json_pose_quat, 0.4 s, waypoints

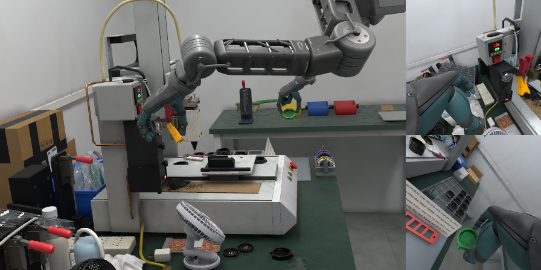R 402 -261 220, 10 -25 -96, 93 38 0, 33, tips 15 14 124, 15 80 126, 7 44 63, -10 42 56. L 230 690 367, 16 -29 -94, -88 -48 0, 60, tips 15 -9 125, 21 -84 125, 5 -84 125, -13 -85 122. Base. Camera -540 1524 629, 60 -76 -24, -79 -61 -7
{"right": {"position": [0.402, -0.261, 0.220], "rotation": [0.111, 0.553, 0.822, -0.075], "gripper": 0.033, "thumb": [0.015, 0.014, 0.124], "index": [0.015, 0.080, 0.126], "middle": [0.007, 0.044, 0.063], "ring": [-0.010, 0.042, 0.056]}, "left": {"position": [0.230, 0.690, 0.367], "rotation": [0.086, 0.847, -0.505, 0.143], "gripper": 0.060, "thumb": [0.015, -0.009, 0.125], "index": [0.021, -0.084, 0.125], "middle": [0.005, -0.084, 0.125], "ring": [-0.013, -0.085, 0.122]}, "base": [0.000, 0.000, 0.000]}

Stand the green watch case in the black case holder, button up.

{"right": {"position": [0.424, -0.244, 0.272], "rotation": [0.213, 0.551, 0.794, -0.146], "gripper": 0.018, "thumb": [0.015, 0.026, 0.123], "index": [0.016, 0.068, 0.124]}}
